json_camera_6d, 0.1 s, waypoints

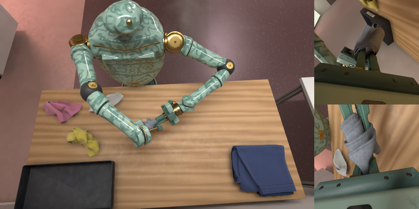R -75 126 932, -4 -2 100, 48 87 4, 12. L -15 98 921, -86 50 -2, 46 81 37, 8. Base. Camera 1108, 0 -36 -93
{"right": {"position": [-0.075, 0.126, 0.932], "rotation": [0.875, -0.484, 0.023, 0.483, 0.875, 0.038], "gripper": 0.012}, "left": {"position": [-0.015, 0.098, 0.921], "rotation": [-0.203, -0.314, 0.927, 0.460, 0.806, 0.373], "gripper": 0.008}, "base": [0.000, 0.000, 0.000]}

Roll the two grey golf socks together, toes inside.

{"right": {"position": [-0.076, 0.126, 0.932], "rotation": [0.874, -0.485, 0.027, 0.484, 0.874, 0.035], "gripper": 0.007}, "left": {"position": [-0.015, 0.098, 0.921], "rotation": [-0.206, -0.322, 0.924, 0.458, 0.803, 0.382], "gripper": 0.009}, "base": [0.000, 0.000, 0.001]}
